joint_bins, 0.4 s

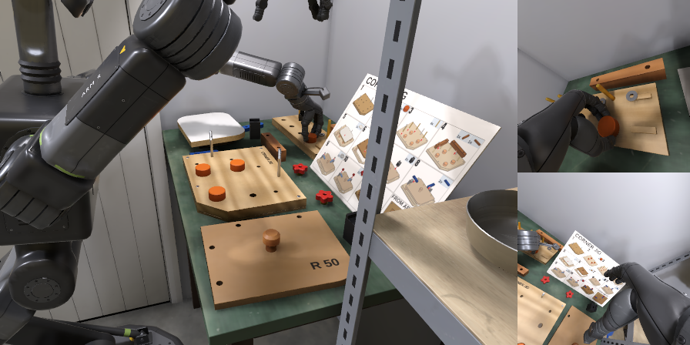R joints 141 18 -77 68 -90 106 -129, 492 -77 433, 0 0 -100, 100 0 0, 96, tips 15 -12 123, 21 106 124, 4 106 125, -13 107 122, -28 104 102. L joints 113 22 -119 61 77 -66 77, 709 235 47, 0 0 -100, -84 -55 0, 33, tips 15 -22 125, 24 -70 126, 6 -70 125, -10 -40 64, -21 -39 58. Torso joints 207. Base. Camera 219 -761 492, 27 84 -47, 95 -30 1

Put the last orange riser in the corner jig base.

128 128 128 128 128 128 128 255 128 128 128 128 128 128 128 128 128 128 128 128 128 128 128 130 128 130 127 129 125 125 47 128 126 127 128 128 128 128 128 128 128 128 125 128 128 126 128 128 128 128
